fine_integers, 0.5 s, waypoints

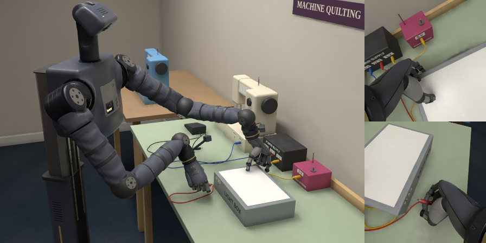R 474 85 33, 20 49 -85, 50 -79 -35, 1, tips 17 35 106, 19 56 108, 6 45 62, -10 44 55, -23 42 51. L 657 204 75, -16 -40 -90, -78 -51 37, 48, tips 15 -4 124, 15 -89 125, 6 -43 74, -10 -40 66, -21 -39 60. Base. Camera 789 -1372 894, -26 90 -36, 96 27 -1
47366,8477,3328,-25745,-6288,-4481,63,1683,3487,10631,1855,5585,10786,648,4514,6171,-1034,4363,5519,-2251,4206,5084,65689,20363,7505,24005,-12250,517,4761,1517,-363,12427,1493,-8938,12524,650,-4309,7420,-958,-4014,6579,-2117,-3887,5969,0,0,0

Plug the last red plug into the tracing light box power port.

49245,9650,2939,-25983,-6215,-4150,0,1813,4436,10189,2012,4683,10273,646,4525,6200,-1046,4382,5486,-2176,4195,5039,65664,20360,7526,23993,-12238,505,4776,1455,-346,12359,1488,-8954,12522,650,-4338,7342,-962,-4008,6538,-2095,-3890,5976,-1,0,3
